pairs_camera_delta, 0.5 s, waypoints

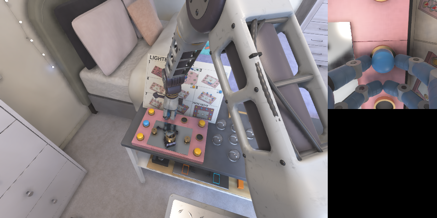R 36 32 784, 0 64 77, 29 -73 62, 28, tips 18 -21 146, 18 23 147, -18 8 142, -18 -7 142. Base. Camera 672, 0 -64 -76

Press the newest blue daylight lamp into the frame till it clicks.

position x=+7 y=-28 z=+3 rotation rx=+0.1 ry=+0.2 rz=+0.1 grip=+8 thumb thumb_x=+0 thumb_y=-5 thumb_z=+0 index index_x=+0 index_y=+3 index_z=+0 middle middle_x=+0 middle_y=+16 middle_z=+5 ring ring_x=+0 ring_y=-17 ring_z=+5 | base forward=+0 left=+0 turn_left=+0.0
